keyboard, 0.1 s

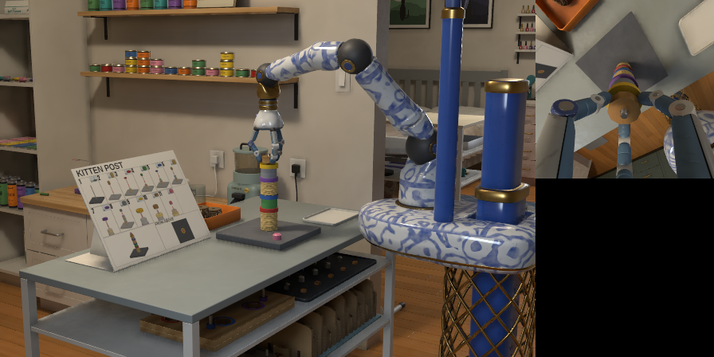R 5 368 2261, 2 100 0, 98 -2 -19, 43, tips 0 -29 147, 25 15 147, -27 15 146. Base. Camera 620, 0 19 98, 100 0 0

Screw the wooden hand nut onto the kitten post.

> a1 q13 z9 thumb 0 -1 0 index 1 0 0
